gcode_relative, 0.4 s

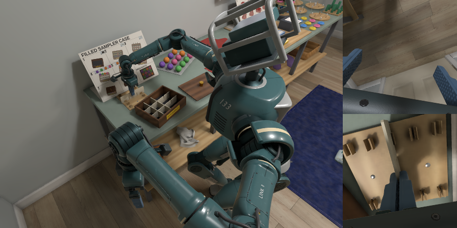R 517 -422 43, 0 -1 -100, 59 -81 1, 2. L 409 274 268, 0 0 -100, 0 100 0, 110. Base. Camera 314 570 842, -2 -70 -71, -100 6 -4

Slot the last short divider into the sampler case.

T1 G91 G1 X-9.9 Y3.8 Z53.8 A-0.3 B0.3 C-3.2 S0.0
